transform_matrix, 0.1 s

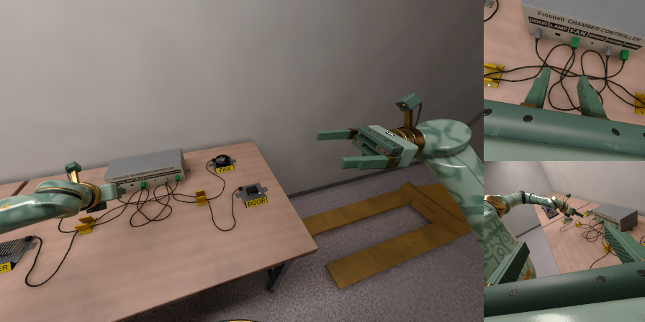R 410 -187 404, -2 100 -8, 99 1 -15, 110. L 445 451 166, 64 21 -74, 32 -95 0, 40. Base. Camera 121 3 615, 75 3 -67, 3 -100 0
right matrix: 0.150 0.988 -0.023 0.410 0.083 0.011 0.997 -0.187 0.985 -0.151 -0.080 0.404; gripper: 0.110
left matrix: 0.703 0.320 0.636 0.445 0.238 -0.947 0.214 0.451 0.671 0.001 -0.742 0.166; gripper: 0.040
base: 0.000 0.000 0.000

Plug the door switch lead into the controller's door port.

right matrix: 0.149 0.989 -0.022 0.410 0.083 0.010 0.996 -0.187 0.985 -0.151 -0.081 0.404
left matrix: 0.673 0.320 0.667 0.429 0.231 -0.948 0.221 0.427 0.703 0.005 -0.712 0.178
